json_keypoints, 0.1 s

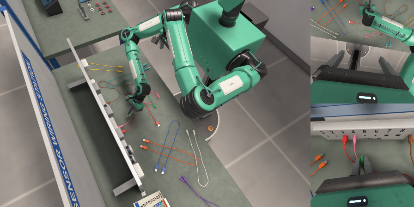R 601 -35 81, 56 13 -82, 21 -98 -1, 12. L 344 -49 493, 0 0 -100, 0 -100 0, 110. Base. Camera 754 497 1216, -26 -40 -88, -87 49 3
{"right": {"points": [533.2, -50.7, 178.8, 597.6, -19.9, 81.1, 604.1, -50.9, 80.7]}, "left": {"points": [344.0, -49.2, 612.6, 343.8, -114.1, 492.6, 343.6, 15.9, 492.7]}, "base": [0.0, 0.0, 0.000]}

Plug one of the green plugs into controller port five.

{"right": {"points": [546.0, -37.2, 170.5, 614.1, -23.8, 72.0, 614.9, -43.8, 71.9]}, "left": {"points": [343.9, -49.0, 612.5, 343.8, -114.0, 492.5, 343.7, 16.0, 492.5]}, "base": [0.1, 0.1, 0.000]}
